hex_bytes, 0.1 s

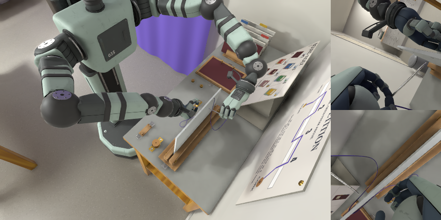R 134 650 405, 76 14 63, -1 98 -21, 10, tips 14 23 90, 14 56 92, 5 36 62, -9 34 55. L 223 616 326, -8 91 -41, 70 34 62, 0, tips 15 -32 90, 17 -42 92, 5 -37 58, -9 -35 52. Base. Camera 1620, 0 86 51, 100 0 0

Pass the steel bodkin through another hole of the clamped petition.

800800800800800800DF280080080080080080080080080080080080082A8108167FC80B7CBFFF800800800800800800800800800800800800800800800
